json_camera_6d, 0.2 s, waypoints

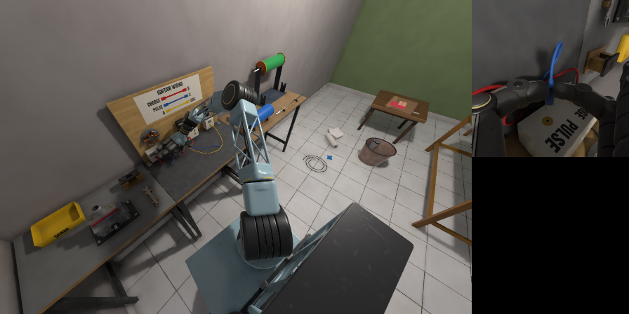R -429 -8 1047, -52 83 17, -45 -10 -89, 4, tips 0 -14 158, 30 103 174, 0 13 160, -30 90 178. Base. Camera 830, 0 -66 -75
{"arm": {"position": [-0.429, -0.008, 1.047], "rotation": [0.722, 0.543, -0.428, -0.451, -0.099, -0.887], "gripper": 0.004, "thumb": [0.000, -0.014, 0.158], "index": [0.030, 0.103, 0.174], "middle": [0.000, 0.013, 0.160], "ring": [-0.030, 0.090, 0.178]}, "base": [0.000, 0.000, 0.000]}

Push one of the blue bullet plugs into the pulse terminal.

{"arm": {"position": [-0.433, -0.011, 1.049], "rotation": [0.729, 0.530, -0.434, -0.453, -0.102, -0.886], "gripper": 0.000, "thumb": [0.000, -0.005, 0.152], "index": [0.030, 0.106, 0.171], "middle": [0.000, -0.003, 0.151], "ring": [-0.030, 0.092, 0.177]}, "base": [0.000, 0.000, 0.000]}
